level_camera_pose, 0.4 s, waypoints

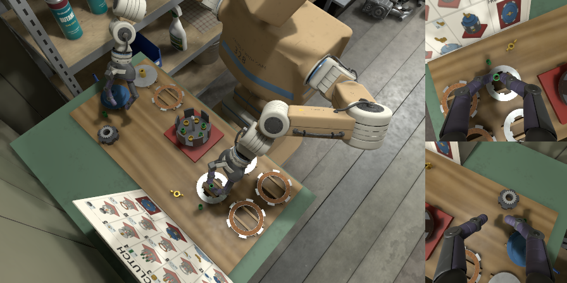R -289 838 546, -16 84 -52, -95 1 31, 31, tips 0 -24 146, 0 23 146. L 17 855 272, -45 86 -23, -43 1 90, 9, tips 0 14 146, 0 -12 146. Base. Camera 970, 2 90 44, 100 -2 0
R428709386484584448405501531031t500500500i500500500 L504714318455586477457501590009t500500500i500500500 B500500500

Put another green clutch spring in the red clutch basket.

R408722392467587462425500567030 L500706355451587490481501598000t500493497i500510496
